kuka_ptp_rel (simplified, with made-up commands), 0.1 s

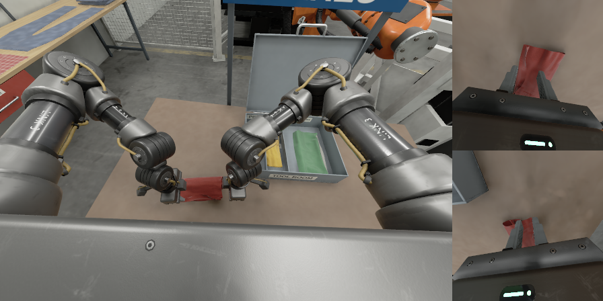R joints 86 -3 -112 127 -70 -22 122, 304 -13 911, 3 12 -99, -100 -8 -4, 21. L joints 89 20 -130 142 -58 -37 118, 292 183 891, 5 -10 -99, 99 10 4, 41. Torso joints 812. Base. Head 2 58. Camera 119 3 1493, 53 2 -85, 4 -100 0

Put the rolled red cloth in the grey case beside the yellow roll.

R: PTP_REL {A1 0.83, A2 1.46, A3 0.16, A4 1.20, A5 -0.06, A6 0.79, A7 -0.12}
R: GRIP(24.1)
L: PTP_REL {A1 0.50, A2 -0.29, A3 0.58, A4 -0.52, A5 -0.27, A6 1.57, A7 0.12}
L: GRIP(46.8)
